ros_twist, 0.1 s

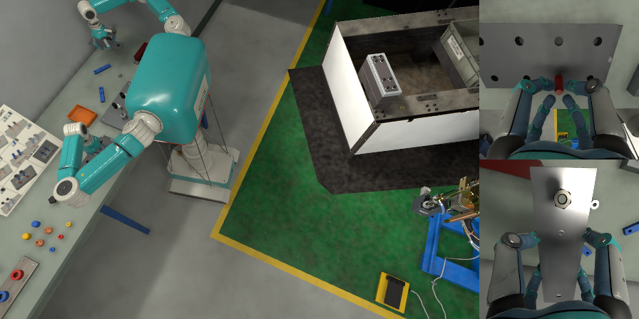R 496 -299 139, -1 0 -100, 71 70 -1, 53, tips 0 -34 122, 34 0 122, 0 32 123, -31 0 122. L 327 292 70, -1 -1 -100, 54 -84 1, 21, tips 0 17 122, 16 0 122, 0 -17 122, -16 0 122. Base. Camera -459 717 1298, 9 -39 -92, -98 -20 -1

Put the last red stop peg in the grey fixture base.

right_twist: {linear: {x: 0.000, y: 0.000, z: 0.000}, angular: {x: 0.00, y: 0.00, z: 0.00}}
right_gripper: {position: 0.038}
right_thumb: {thumb_x: 0.000, thumb_y: 0.000, thumb_z: 0.000}
right_index: {index_x: 0.000, index_y: 0.000, index_z: 0.000}
right_middle: {middle_x: 0.000, middle_y: -0.013, middle_z: -0.005}
right_ring: {ring_x: 0.000, ring_y: 0.000, ring_z: 0.000}
left_twist: {linear: {x: -0.001, y: -0.003, z: -0.023}, angular: {x: 0.00, y: 0.00, z: 0.00}}
left_gripper: {position: 0.016}
left_thumb: {thumb_x: 0.000, thumb_y: 0.010, thumb_z: 0.005}
left_index: {index_x: 0.016, index_y: 0.000, index_z: 0.009}
left_middle: {middle_x: 0.000, middle_y: -0.016, middle_z: 0.009}
left_ring: {ring_x: -0.016, ring_y: 0.000, ring_z: 0.009}
cmd_vel: {linear: {x: 0.000, y: 0.000}, angular: {z: 0.00}}
